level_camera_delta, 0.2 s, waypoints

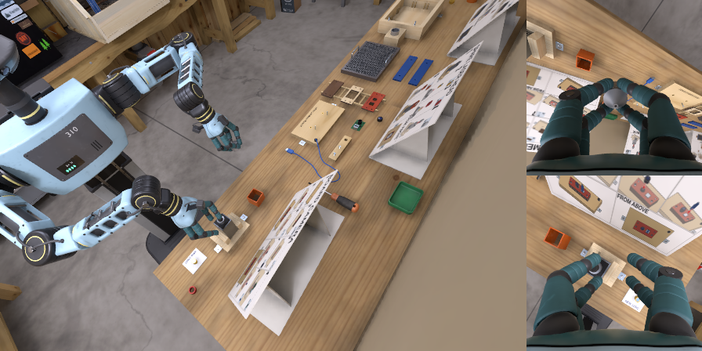R -283 692 305, 45 89 -4, -10 0 -99, 34, tips 19 -25 131, 19 25 131, -19 25 131, -19 -26 131. L -225 668 584, 38 91 -15, 21 7 97, 3, tips 19 11 130, 19 -9 130, -19 -7 130, -19 9 130. Base. Camera 861, -15 82 55, 98 18 0

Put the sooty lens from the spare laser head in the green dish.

R521513534500494499501t500500500i500500500m500501500r500500500 L500500500500500500497t498492496i504514493m504511495r504487494
